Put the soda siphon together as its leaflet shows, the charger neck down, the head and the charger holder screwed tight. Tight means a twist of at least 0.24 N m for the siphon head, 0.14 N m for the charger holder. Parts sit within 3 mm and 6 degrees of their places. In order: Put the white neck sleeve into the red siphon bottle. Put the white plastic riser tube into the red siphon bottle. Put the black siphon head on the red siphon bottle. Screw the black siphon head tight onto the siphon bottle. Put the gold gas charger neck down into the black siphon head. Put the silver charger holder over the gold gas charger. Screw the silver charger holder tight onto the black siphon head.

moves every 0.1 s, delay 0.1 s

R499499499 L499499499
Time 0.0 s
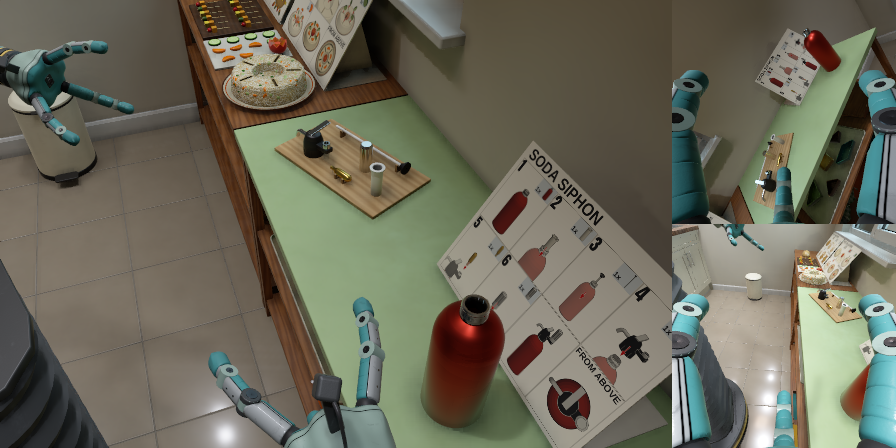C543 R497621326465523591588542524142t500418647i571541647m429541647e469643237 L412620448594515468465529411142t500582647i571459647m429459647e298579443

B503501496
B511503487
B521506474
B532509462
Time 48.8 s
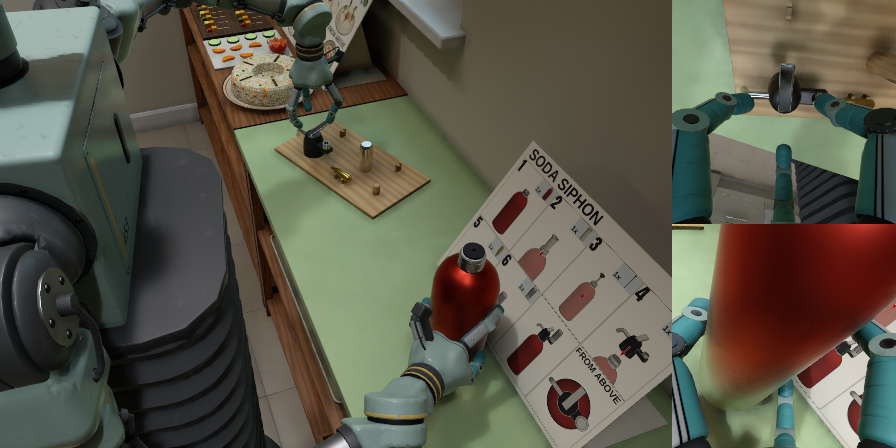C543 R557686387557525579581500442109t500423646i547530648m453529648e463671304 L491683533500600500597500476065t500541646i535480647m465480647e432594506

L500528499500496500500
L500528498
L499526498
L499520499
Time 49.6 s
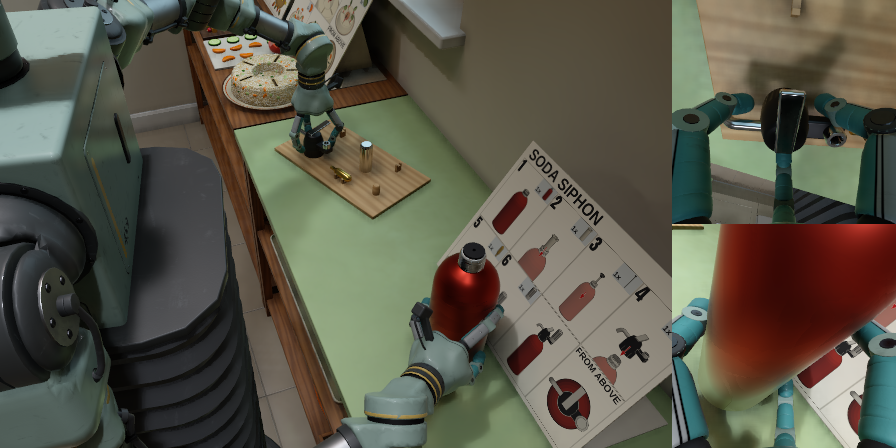C543 R557686387557525579581500442109t500423646i547530648m453529648e463671304 L491700533500600500598500480065t500541646i535480647m465480647e439603504

hold
L500499499
Lt500496500i496502500m504502500
Lt500495500i495503500m504503500
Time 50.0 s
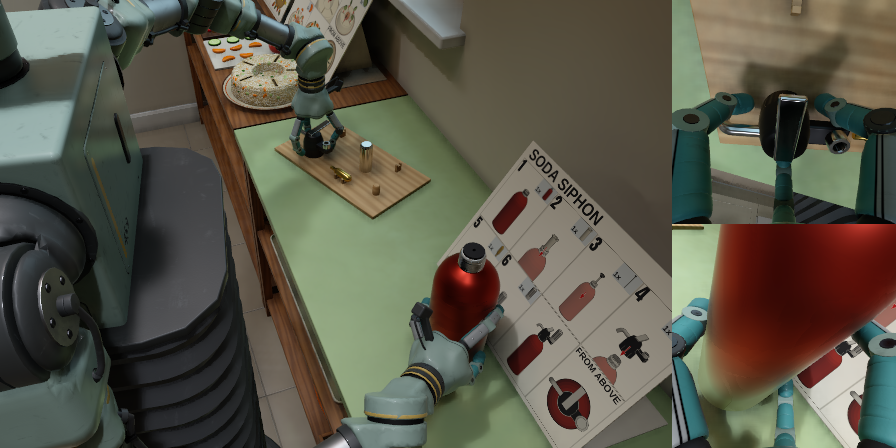C543 R557686387557525579581500442109t500423646i547530648m453529648e463671304 L491701533500600500598500480065t500541646i535480647m465480647e439604503

Lm504503500
Lt500495500i495503500m504503500
Lt500495500i495503500m505503500
Li495503500
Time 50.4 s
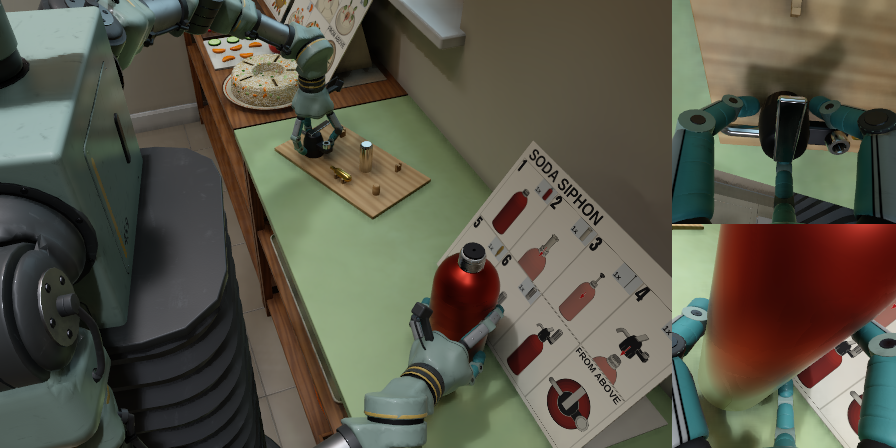C543 R557686387557525579581500442109t500423646i547530648m453529648e463671304 L491701533500600500598500480052t500535646i529483647m470483647e439604503

Lt500495500i495503500m505502500
Lt500495500i499500500m501500500
Lt500497499i495503498m505503498
Lt500491497i486508494m514508495
Lt500485494i478513489m522513490
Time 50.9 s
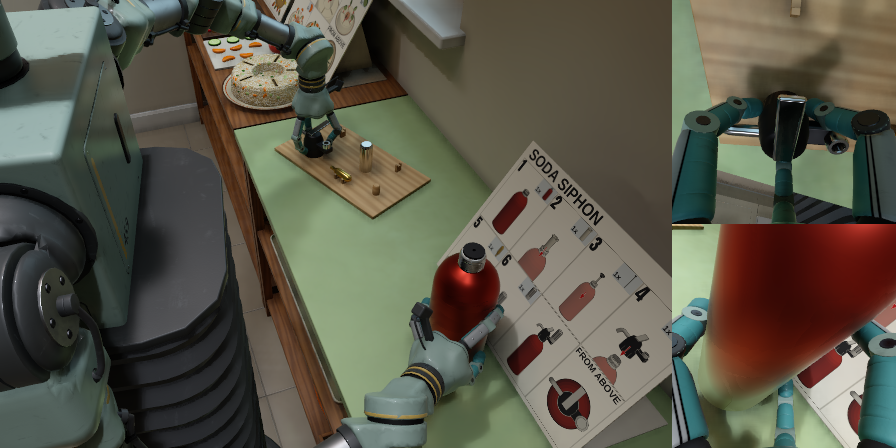C543 R557686387557525579581500442109t500423646i547530648m453529648e463671304 L491701533500600500598500480046t500531647i526485647m472484647e439604503

Lt500483493i477513489m523513489
hold
Lm522512490
hold
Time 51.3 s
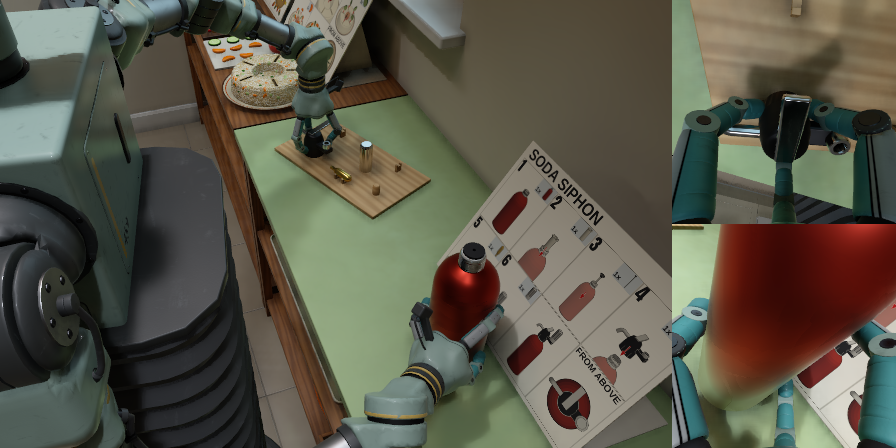C543 R557686387557525579581500442109t500423646i547530648m453529648e463671304 L491701533500600500598500480043t500530646i525486646m474485646e439604503

Lm521513490
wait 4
L499497498
hold
hold
L499497499
hold
hold
L502489497
L505480492i478511490
